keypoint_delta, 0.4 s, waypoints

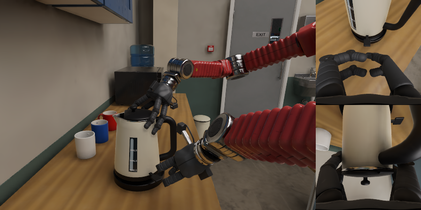R -53 235 642, -57 71 -42, 60 0 -80, 110, tips 19 -66 149, 18 60 150, -18 61 150, -18 -67 148. L 42 329 495, -42 71 57, 80 0 60, 0, tips 0 0 147, 18 -11 109, -18 -11 108, -18 11 108. Camera 438, 0 27 96, 100 -1 0

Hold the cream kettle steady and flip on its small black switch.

R503495500508500493489501513t500537502i500439493m500441494r500563497 L503497500500501501500501501t500500500i500500500m500500501r500500500
